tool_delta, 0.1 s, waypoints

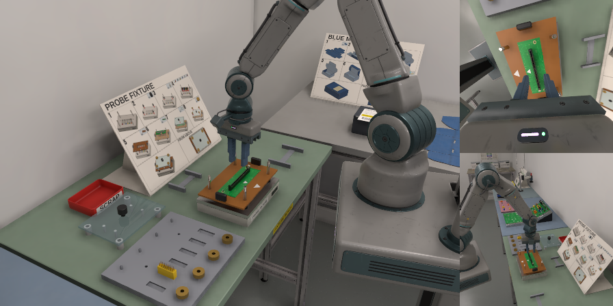R 24 588 1025, -1 100 0, -81 0 59, 30. Base. Camera 725, 0 48 88, 100 0 0

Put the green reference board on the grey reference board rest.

R496498525500500487500 B500500500
